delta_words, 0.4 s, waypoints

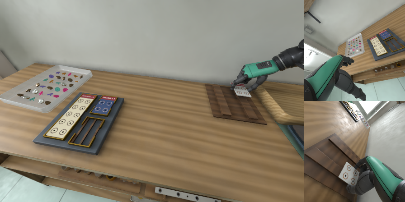R 410 313 427, 1 98 17, -98 -2 17, 36, tips 15 12 125, 15 81 125, 6 44 68, -10 41 61, -22 40 55. L -415 154 70, 0 100 0, 10 0 -100, 96, tips 15 12 123, 21 -106 124, 4 -106 125, -13 -107 122, -28 -104 102. Base. Head -6 26. Camera 355, 2 69 73, 100 -3 0

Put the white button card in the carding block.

R left 139 up 15 near 51 tipleft 1 close 15t500505500i500496500m500500501r500499500l501500500 L right 0
